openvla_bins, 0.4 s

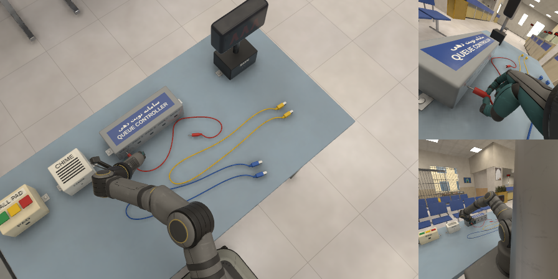R -249 71 1205, -19 9 98, 80 -56 21, 0, tips 13 29 91, 16 45 92, 6 37 54. Base. Camera 1183, 0 -35 -94

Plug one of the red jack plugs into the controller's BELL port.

135 136 125 128 128 128 0 128 128 128 128 129 129 128 129 126 128 128 128
